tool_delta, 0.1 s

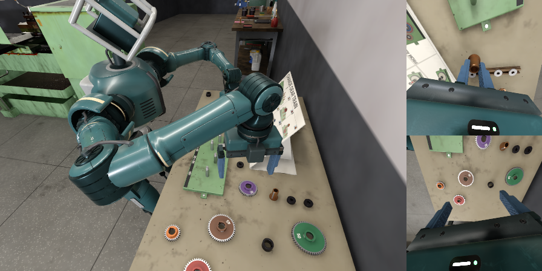R 93 390 312, -1 100 -1, 100 1 7, 110. L 118 590 820, 1 100 0, -73 0 68, 21. Base. Camera 687, -2 66 75, 100 3 0

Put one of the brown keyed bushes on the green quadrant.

L511497473500500531480
